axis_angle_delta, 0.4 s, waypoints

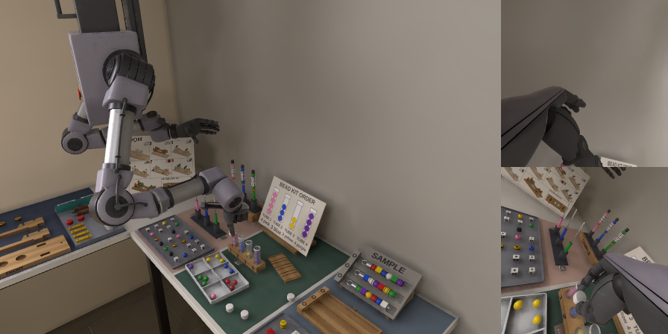R 280 -275 874, 0 0 -100, 53 85 0, 5, tips 12 31 124, 22 59 125, 5 44 63, -12 42 56, -28 40 51. L 343 108 1103, 40 -89 -22, -88 -31 -37, 96, tips 15 12 123, 26 -105 124, 5 -106 125, -16 -106 121, -40 -102 103. Base. Camera -97 -1221 1560, 39 82 -41, 90 -44 -3

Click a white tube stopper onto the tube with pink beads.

right position: 2.2 2.9 -0.7; rotation: 0.01 0.56 0.83 0.2; gripper: 0.0; thumb: 1.0 3.5 -1.6; index: -0.3 -3.4 -1.9; middle: 0.0 0.0 0.1; ring: 0.0 0.0 0.0; little: 0.0 0.0 0.0
left position: 0.1 0.0 0.0; rotation: -0.56 -0.26 -0.78 0.1; thumb: 0.0 0.0 0.0; ring: 0.0 0.0 0.0
base: 0.0 0.0 0.0
